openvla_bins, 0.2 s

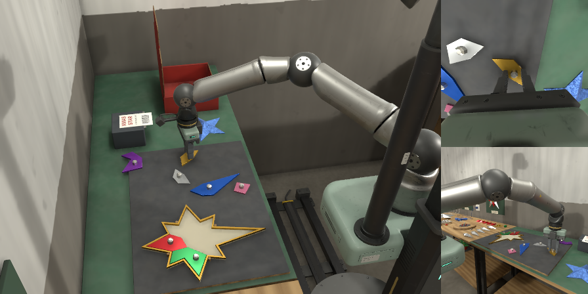R -107 17 1454, 0 78 63, -32 -60 73, 28. Base. Camera 960, 1 -78 -63

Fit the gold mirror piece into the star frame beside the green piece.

128 128 128 128 128 128 0 128 128 128
